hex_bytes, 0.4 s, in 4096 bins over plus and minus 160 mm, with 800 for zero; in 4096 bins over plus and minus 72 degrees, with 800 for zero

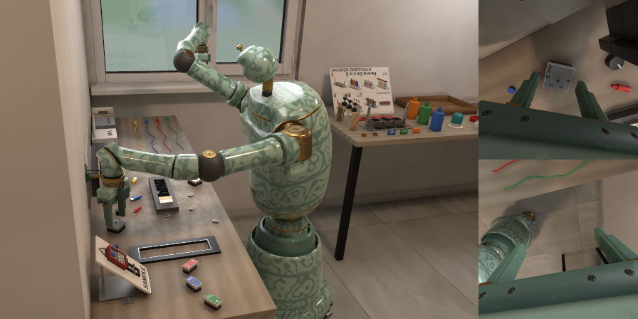R -160 494 2078, 0 100 0, -29 0 96, 110. L -351 745 1204, -1 100 0, 34 0 94, 59. Base. Camera 789, 2 40 92, 100 -5 0

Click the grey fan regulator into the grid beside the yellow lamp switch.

8008008008008008000007FC80288F80080080076E800800800
